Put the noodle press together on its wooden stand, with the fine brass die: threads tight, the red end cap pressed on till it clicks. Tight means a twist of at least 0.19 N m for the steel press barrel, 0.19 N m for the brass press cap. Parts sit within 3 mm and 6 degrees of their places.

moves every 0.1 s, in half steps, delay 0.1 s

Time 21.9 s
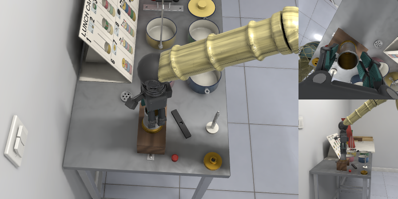C562 R503743370500600501472499596066e604622356

R500500500500450500500
R499500498500400500500
R501502502500380500500e516520604
R501502502500380500500
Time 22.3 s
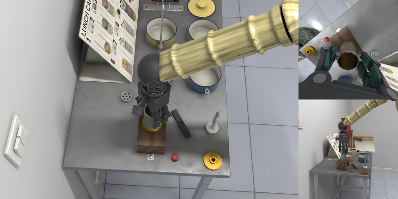C562 R503743370500600501431499573066e605623363

R499500498500382500500e511532601
R499500496500382500500
R499500498500382500500e507542595
R500500500500380500500
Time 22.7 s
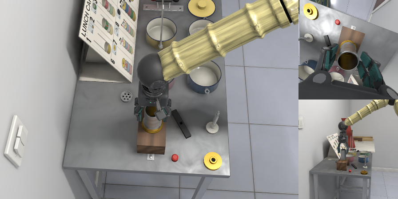C562 R503744370500600501400500492066e608629385

R500500500500380500500e505552586
R499500498500380500500
R499500498500380500500e498554571
R499500498500382500500
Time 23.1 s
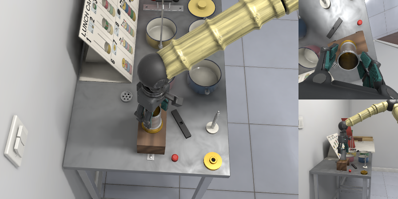C562 R502744370499600501444500417066e609640403

R501500498500384500500e496554561
R501500498500386500500
R501502498500388500500e496550547
R501502498500386500500
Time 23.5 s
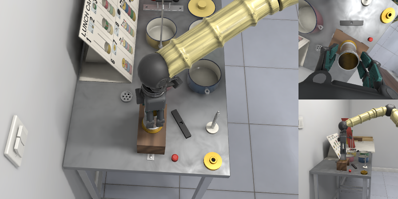C562 R503744370499600501527501404066e608651416

R500500500500388500500e493546537
R500500500500390500500
R502500499500392500500e493540529
R501500498500392500500
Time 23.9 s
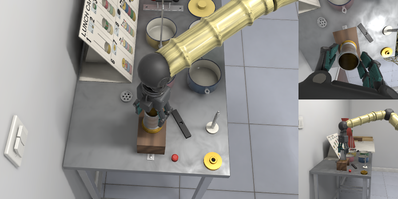C562 R503744370499600500590501455066e607660424

R499500498500392500500e494538522
R499500498502392499500
R500500500500392500500e493536521
R500498500500392500500
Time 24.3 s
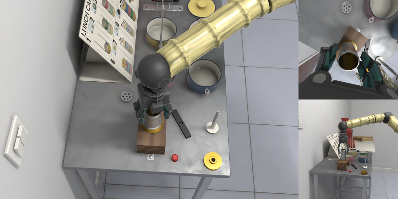C562 R503744370500600501594500534066e606668429

R502500499500394500500e495532518
R499500498500412500500
R499502498500434500460
R499500498500464500460
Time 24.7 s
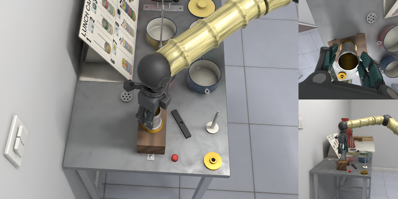C562 R503744370500600501549500587066e605675432

R501500498500488500460
R501500498500498500460
R501500498500500500490
R501500498500500500490
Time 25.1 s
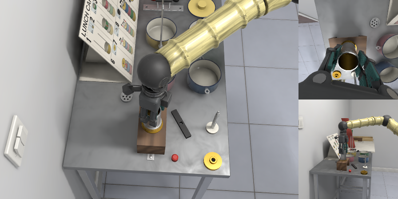C562 R503744370500600501540499592049e604675433

R499500498500502500490
hold
R499500498500500500500
hold
